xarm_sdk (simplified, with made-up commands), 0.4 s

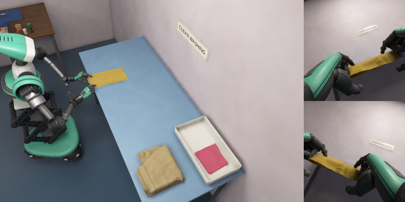R 497 -54 784, 77 41 -48, 53 0 85, 40, tips 15 9 124, 14 83 126, 6 44 74, -10 41 66, -22 40 59. L 496 75 779, 78 -40 -48, -52 0 -85, 40, tips 15 -9 124, 15 -84 125, 6 -43 74, -10 -40 66, -21 -39 59. Base. Camera 354 -1522 2320, 28 57 -77, 91 -42 2
right.set_servo_cartesian([496.6, -54.0, 784.2, 119.5, -12.5, 110.9])
right.set_gripper_position(351)
right.move_thumb(14.5, 9.1, 124.4)
right.move_index(14.5, 83.5, 125.5)
right.move_middle(6.3, 43.9, 74.2)
right.move_ring(-9.8, 40.7, 65.6)
right.move_little(-21.7, 39.6, 59.2)
left.set_servo_cartesian([496.2, 75.2, 779.3, -119.4, -12.0, -110.1])
left.set_gripper_position(354)
left.move_thumb(14.6, -8.8, 124.2)
left.move_index(15.4, -84.2, 125.4)
left.move_middle(5.7, -43.4, 74.4)
left.move_ring(-9.9, -40.1, 65.9)
left.move_little(-21.1, -39.4, 59.2)
base.move(0.0, 0.0, 0.0)

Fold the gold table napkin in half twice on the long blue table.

right.set_servo_cartesian([497.1, -54.6, 782.5, 119.6, -12.5, 110.9])
right.set_gripper_position(353)
right.move_thumb(14.7, 9.5, 124.4)
right.move_index(14.5, 83.7, 125.5)
right.move_middle(6.3, 43.8, 73.9)
right.move_ring(-9.8, 40.8, 65.7)
right.move_little(-21.5, 39.6, 59.2)
left.set_servo_cartesian([497.0, 74.8, 777.2, -119.6, -12.4, -110.3])
left.set_gripper_position(344)
left.move_thumb(14.7, -8.9, 124.2)
left.move_index(14.4, -83.2, 125.4)
left.move_middle(5.7, -43.3, 74.5)
left.move_ring(-9.9, -40.0, 66.2)
left.move_little(-21.7, -39.4, 59.6)
base.move(-0.1, 0.0, 0.0)
